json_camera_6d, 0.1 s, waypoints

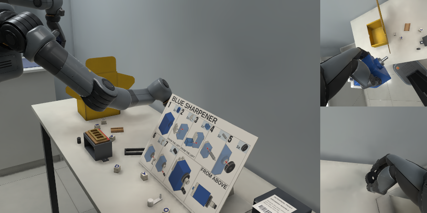R 110 100 1348, 4 94 33, 99 0 -11, 38, tips 16 19 123, 26 73 124, 6 74 124, -13 42 56. L -501 -253 1404, -42 89 -14, -39 -32 -86, 51, tips 17 -15 124, 27 -82 125, 6 -82 125, -16 -83 121. Base. Camera 661, 3 -93 -37
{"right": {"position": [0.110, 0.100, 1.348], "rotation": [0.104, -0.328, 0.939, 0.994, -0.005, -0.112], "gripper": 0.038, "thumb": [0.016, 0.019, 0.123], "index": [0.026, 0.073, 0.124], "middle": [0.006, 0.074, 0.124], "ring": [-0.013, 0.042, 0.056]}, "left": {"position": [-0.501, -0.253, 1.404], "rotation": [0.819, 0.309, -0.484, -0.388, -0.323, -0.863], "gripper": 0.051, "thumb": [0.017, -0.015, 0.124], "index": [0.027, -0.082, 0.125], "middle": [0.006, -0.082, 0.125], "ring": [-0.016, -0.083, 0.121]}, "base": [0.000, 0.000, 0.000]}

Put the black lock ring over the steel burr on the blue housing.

{"right": {"position": [0.095, 0.088, 1.347], "rotation": [-0.019, -0.288, 0.957, 0.995, -0.101, -0.011], "gripper": 0.024, "thumb": [0.018, 0.037, 0.120], "index": [0.025, 0.065, 0.123], "middle": [0.006, 0.065, 0.122], "ring": [-0.013, 0.042, 0.056]}, "left": {"position": [-0.501, -0.254, 1.404], "rotation": [0.816, 0.306, -0.490, -0.394, -0.327, -0.859], "gripper": 0.036, "thumb": [0.023, -0.070, 0.099], "index": [0.025, -0.048, 0.116], "middle": [0.006, -0.063, 0.120], "ring": [-0.020, -0.075, 0.120]}, "base": [0.000, 0.000, 0.000]}
